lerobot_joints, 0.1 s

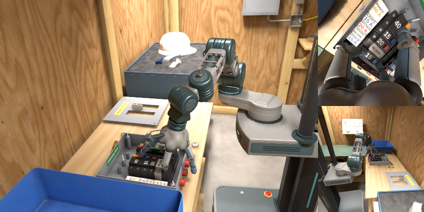R joints 29 -100 44 69 30 62 142, 451 354 91, 23 -3 -97, -11 -99 1, 38, tips 0 -28 156, 98 0 156, 0 29 157, -98 0 155. Torso joints 563. Base. Camera 330 1069 704, 17 -87 -47, -99 -16 -6
{"j1.pos": 28.6, "j2.pos": -100.4, "j3.pos": 44.0, "j4.pos": 68.6, "j5.pos": 29.5, "j6.pos": 61.7, "j7.pos": 141.5, "grip.pos": 23, "thumb_x.pos": 0.0, "thumb_y.pos": -27.8, "thumb_z.pos": 156.2, "index_x.pos": 97.6, "index_y.pos": 0.0, "index_z.pos": 156.1, "middle_x.pos": 0.0, "middle_y.pos": 28.8, "middle_z.pos": 157.1, "ring_x.pos": -98.0, "ring_y.pos": 0.0, "ring_z.pos": 155.3, "t1.pos": 563.3, "forward.pos": 0.0, "left.pos": 0.0, "turn_left.pos": 0.0}

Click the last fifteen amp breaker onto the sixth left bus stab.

{"j1.pos": 29.3, "j2.pos": -100.8, "j3.pos": 45.0, "j4.pos": 68.8, "j5.pos": 28.1, "j6.pos": 60.6, "j7.pos": 142.6, "grip.pos": 14, "thumb_x.pos": 0.0, "thumb_y.pos": -10.2, "thumb_z.pos": 147.4, "index_x.pos": 97.8, "index_y.pos": 0.0, "index_z.pos": 155.9, "middle_x.pos": 0.0, "middle_y.pos": -1.2, "middle_z.pos": 141.1, "ring_x.pos": -97.6, "ring_y.pos": 0.0, "ring_z.pos": 155.5, "t1.pos": 563.3, "forward.pos": 0.0, "left.pos": 0.0, "turn_left.pos": 0.0}
